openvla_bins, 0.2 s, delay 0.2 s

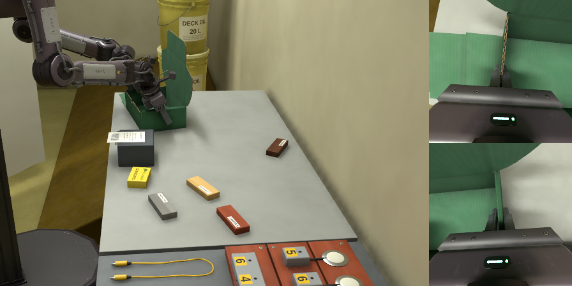R -168 -82 1891, 37 76 54, 36 41 -83, 13. L -264 -162 2101, 34 78 53, 36 41 -84, 2. Base. Camera 776, 3 -90 -43

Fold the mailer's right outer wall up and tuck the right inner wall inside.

128 128 128 128 128 127 19 128 128 128 128 128 128 0 128 128 128
